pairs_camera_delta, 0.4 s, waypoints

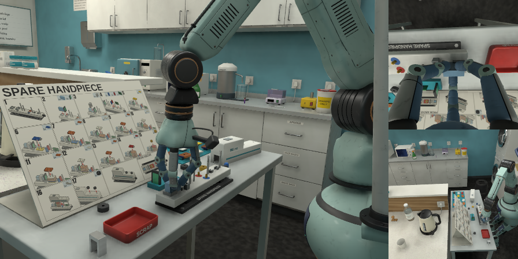R -43 117 693, -6 96 26, -92 5 -40, 16, tips 0 -15 144, 12 5 144, -17 10 146. Base. Camera 327, 4 -98 -22

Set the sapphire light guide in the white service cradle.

position x=+0 y=+1 z=+0 grip=+7 thumb thumb_x=+0 thumb_y=-4 thumb_z=+0 index index_x=+4 index_y=+2 index_z=+0 middle middle_x=-4 middle_y=+2 middle_z=+0
